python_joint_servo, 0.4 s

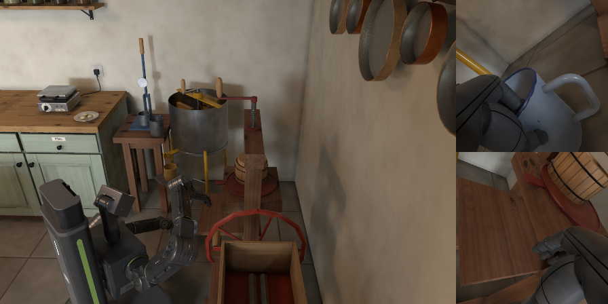R joints 170 42 -121 110 119 -80 57, 392 -155 722, 0 0 -100, 100 0 0, 81, tips 13 -10 103, 18 89 104, 3 90 105, -11 90 102, -24 88 86. L joints 28 34 -34 60 57 -20 -16, 629 306 120, 30 -7 -95, -93 22 -30, 0, tips 14 -29 103, 18 -39 105, 5 -38 102, -10 -37 102, -23 -50 91. Torso joints 122. Camera -366 -1168 1730, 59 63 -50, 73 -68 0
right.servo_j([2.960, 0.729, -2.117, 1.918, 2.076, -1.401, 0.995])
right.gripper.move(0.081)
right.move_thumb(0.013, -0.010, 0.103)
right.move_index(0.018, 0.089, 0.104)
right.move_middle(0.003, 0.090, 0.105)
right.move_ring(-0.011, 0.090, 0.102)
right.move_little(-0.024, 0.088, 0.086)
left.servo_j([0.484, 0.586, -0.590, 1.047, 1.000, -0.352, -0.280])
left.gripper.move(0.000)
left.move_thumb(0.014, -0.029, 0.103)
left.move_index(0.018, -0.039, 0.105)
left.move_middle(0.005, -0.038, 0.102)
left.move_ring(-0.010, -0.037, 0.102)
left.move_little(-0.023, -0.050, 0.091)
torso.move(0.122)

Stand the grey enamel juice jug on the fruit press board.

left.servo_j([0.461, 0.622, -0.543, 1.164, 0.895, -0.427, -0.163])
left.move_thumb(0.019, -0.066, 0.080)
left.move_index(0.013, -0.013, 0.088)
left.move_middle(0.004, -0.032, 0.098)
left.move_ring(-0.009, -0.033, 0.099)
left.move_little(-0.023, -0.051, 0.091)
